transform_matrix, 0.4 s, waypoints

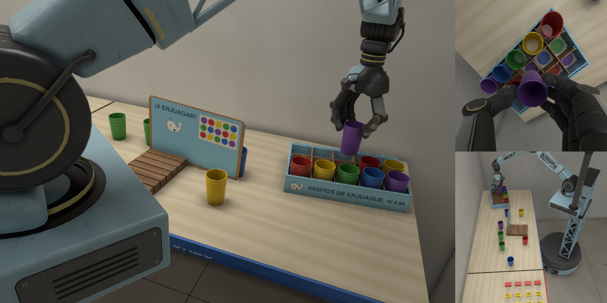R 870 114 194, 0 0 -100, 6 100 0, 50, tips 0 -35 175, 30 30 177, 0 38 179, -30 30 177. Base. Camera 47 -386 584, 53 70 -49, 82 -58 5
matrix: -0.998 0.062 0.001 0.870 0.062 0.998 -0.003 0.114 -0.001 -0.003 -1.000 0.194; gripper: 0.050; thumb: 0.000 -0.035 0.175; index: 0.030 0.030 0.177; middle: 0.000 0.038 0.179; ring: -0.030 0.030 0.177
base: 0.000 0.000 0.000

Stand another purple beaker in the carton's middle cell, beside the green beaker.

matrix: -0.999 0.053 0.004 0.870 0.054 0.998 0.024 0.112 -0.002 0.024 -1.000 0.148; gripper: 0.035; thumb: 0.000 -0.030 0.174; index: 0.030 0.031 0.177; middle: 0.000 0.029 0.177
